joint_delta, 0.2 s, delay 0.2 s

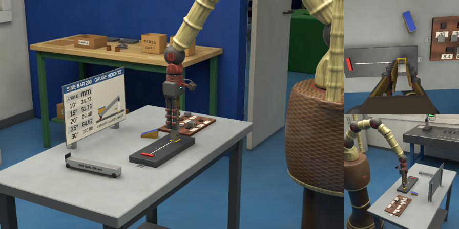R joints -18 38 30 81 0 30 10, 616 193 94, 0 0 -100, 13 -99 0, 23. Torso joints 417. Camera -655 1822 777, 59 -75 -30, -79 -62 0

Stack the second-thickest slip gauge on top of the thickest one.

R499505498496496506504514
